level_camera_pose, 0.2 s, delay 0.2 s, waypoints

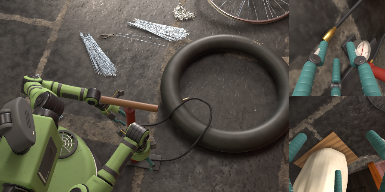R -56 1566 648, 0 100 0, 21 0 98, 102. L -135 1936 1015, 64 75 -14, 74 -66 -17, 38. Camera 2007, -2 86 51, 100 2 0
R486891412500600500521500598102 L466984504564575486574434483038

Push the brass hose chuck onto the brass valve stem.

L475992505565575493575434491030
